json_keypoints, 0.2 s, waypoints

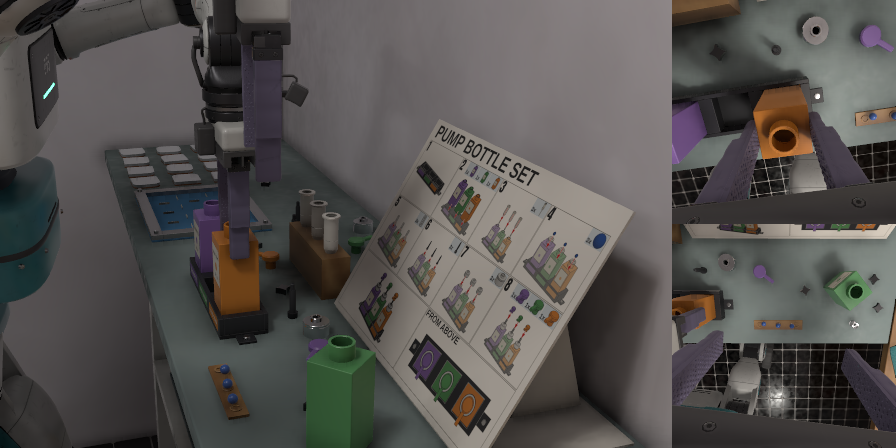R 390 -240 289, 0 0 -100, 0 -100 0, 128. L 372 -56 121, 0 0 -100, 13 -99 0, 51. Base. Camera 307 -1092 509, 18 93 -33, 98 -18 2
{"right": {"points": [390.1, -240.2, 409.2, 390.3, -166.1, 289.3, 390.2, -314.1, 289.1]}, "left": {"points": [371.5, -56.5, 241.3, 376.3, -91.5, 121.2, 366.9, -20.7, 121.4]}, "base": [0.0, 0.0, 0.000]}

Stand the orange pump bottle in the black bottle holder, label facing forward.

{"right": {"points": [390.3, -240.2, 409.1, 390.5, -166.0, 289.2, 390.4, -314.0, 289.0]}, "left": {"points": [371.6, -56.5, 229.3, 375.9, -88.5, 109.2, 367.3, -23.7, 109.4]}, "base": [-0.2, 0.0, 0.000]}
